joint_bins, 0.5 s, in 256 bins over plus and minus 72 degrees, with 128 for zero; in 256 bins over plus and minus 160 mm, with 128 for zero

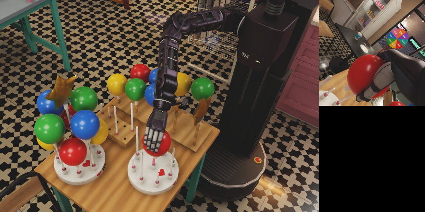R joints 105 19 -124 65 85 -18 31, 707 -34 309, 31 8 -95, 81 49 31, 81, tips 13 -13 101, 18 90 103, 3 87 106, -11 86 103, -24 85 87. Torso joints 690. Base. Camera 1220 364 1204, -53 -41 -74, -65 76 4

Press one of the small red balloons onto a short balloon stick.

111 122 135 118 102 129 145 240 128 128 128 128 128 128 128 128 128 128 128 128 128 128 128 128 128 128 128
